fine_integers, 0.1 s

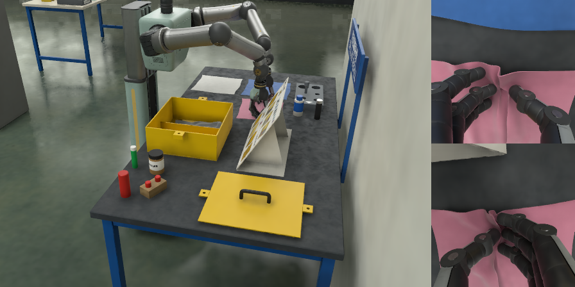R 562 -103 19, -1 -1 -100, -100 -1 1, 0, tips 0 -13 145, 23 2 145, 0 5 148, -23 -2 145. L 562 84 19, 0 0 -100, 100 1 0, 15, tips 0 17 145, 23 -31 147, 0 -16 147, -23 -22 146. Base. Camera 834 -1980 912, -22 84 -49, 97 26 1
56222,-10275,1947,22269,-21985,-2,19,0,-1269,14544,2303,156,14517,0,519,14765,-2303,-207,14543,56164,8368,1897,22145,22273,43,1518,0,1688,14520,2303,-3138,14699,0,-1600,14712,-2303,-2181,14643,0,0,0

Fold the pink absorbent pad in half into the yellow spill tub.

56219,-10292,1820,22259,-21978,-4,44,0,-333,14183,2303,20,14499,0,-265,14466,-2303,-230,14448,56230,8450,1716,22124,22230,80,429,0,1088,14420,2303,-3043,14705,0,-1000,14612,-2303,-1681,14643,-4,2,4
